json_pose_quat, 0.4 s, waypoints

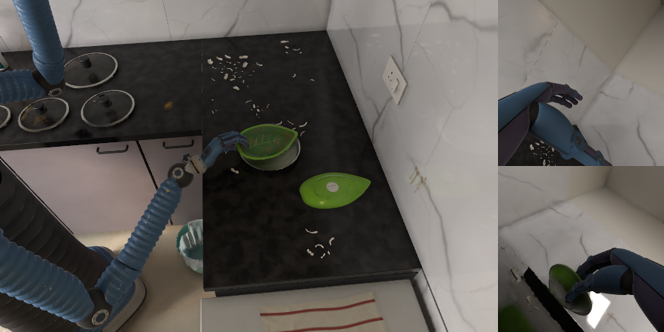R 772 -451 966, 82 -41 -40, 43 -3 90, 22, tips 15 28 144, 23 67 143, 8 64 144, -12 64 141. L 727 -68 1508, 61 -77 -15, -79 -60 -14, 116, tips 15 27 139, 23 -111 142, 6 -111 142, -11 -112 137. Camera 195 -1000 1895, 45 40 -80, 64 -77 -2
{"right": {"position": [0.772, -0.451, 0.966], "rotation": [0.489, 0.675, 0.495, 0.248], "gripper": 0.022, "thumb": [0.015, 0.028, 0.144], "index": [0.023, 0.067, 0.143], "middle": [0.008, 0.064, 0.144], "ring": [-0.012, 0.064, 0.141]}, "left": {"position": [0.727, -0.068, 1.508], "rotation": [0.242, 0.657, -0.376, 0.606], "gripper": 0.116, "thumb": [0.015, 0.027, 0.139], "index": [0.023, -0.111, 0.142], "middle": [0.006, -0.111, 0.142], "ring": [-0.011, -0.112, 0.137]}}

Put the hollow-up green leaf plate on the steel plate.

{"right": {"position": [0.762, -0.446, 0.965], "gripper": 0.023, "index": [0.023, 0.068, 0.143], "middle": [0.007, 0.064, 0.144], "ring": [-0.012, 0.067, 0.141]}}
